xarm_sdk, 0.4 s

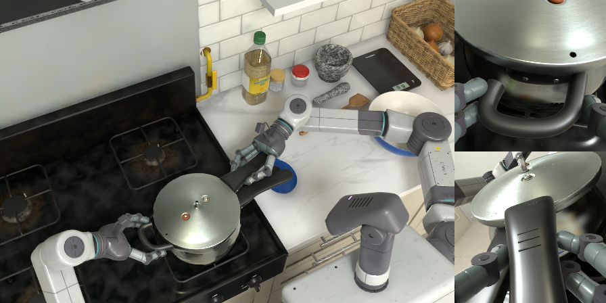R 512 75 153, -35 88 -32, 92 26 -30, 28, tips 0 -24 145, 12 29 146, -12 12 142. L 466 364 132, 9 -78 -62, -99 -12 0, 80, tips 0 52 145, 12 -45 146, -12 -47 146. Camera -85 452 1214, 52 -28 -80, -46 -89 2
right.set_servo_cartesian([511.8, 74.7, 152.5, -136.9, -64.1, 65.6])
right.set_gripper_position(186)
right.move_thumb(0.0, -24.3, 145.2)
right.move_index(11.5, 28.9, 145.7)
right.move_middle(-11.5, 11.9, 142.0)
left.set_servo_cartesian([466.3, 364.0, 131.6, 179.9, -51.8, -83.1])
left.set_gripper_position(541)
left.move_thumb(0.0, 51.6, 145.2)
left.move_index(11.5, -44.6, 146.1)
left.move_middle(-11.5, -46.9, 146.2)

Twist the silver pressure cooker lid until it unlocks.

right.set_servo_cartesian([539.8, 86.8, 149.0, -137.1, -64.4, 73.7])
right.set_gripper_position(85)
right.move_thumb(0.0, 5.0, 131.6)
right.move_index(11.5, 0.6, 137.5)
right.move_middle(-11.5, 10.6, 141.6)
left.set_servo_cartesian([467.9, 362.8, 131.0, 179.8, -52.3, -81.1])
left.set_gripper_position(443)
left.move_thumb(0.0, 16.3, 139.7)
left.move_index(11.5, -19.6, 142.6)
left.move_middle(-11.5, -18.5, 142.4)
